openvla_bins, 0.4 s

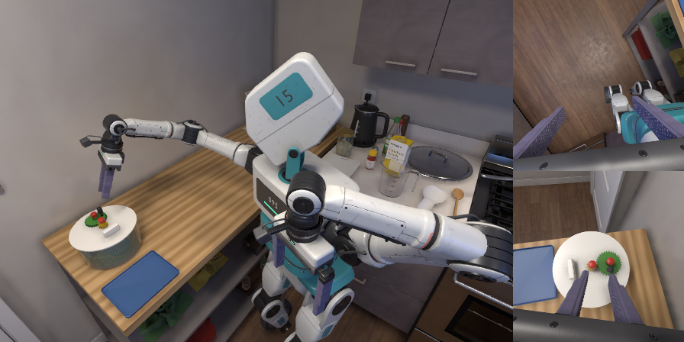R -558 75 1065, -32 89 34, -58 -46 67, 38. L 91 249 647, 2 82 57, -53 -48 70, 128. Base. Camera 919, -2 -82 -57

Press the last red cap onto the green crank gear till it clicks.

141 125 128 127 127 130 120 128 128 128 128 128 128 255 128 128 128
